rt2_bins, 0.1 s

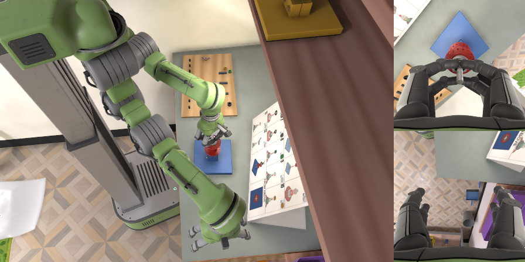R 192 -623 262, 0 0 -100, 98 -18 0, 126, tips 18 -74 147, 18 74 147, -18 74 147, -18 -74 147. L 322 -271 147, 0 0 -100, -94 -34 0, 0, tips 18 8 131, 18 -7 129, -18 -6 130, -18 7 130. Base. Camera 110 -768 1062, 16 51 -85, 92 -38 -5

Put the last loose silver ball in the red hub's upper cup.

0 128 128 128 128 128 128 0 128 128 128 128 128 128 128 128 128 128 128 128 128 128 128 128 128 128 251 128 130 128 128 127 128 128 127 128 128 129 128 128 128 128
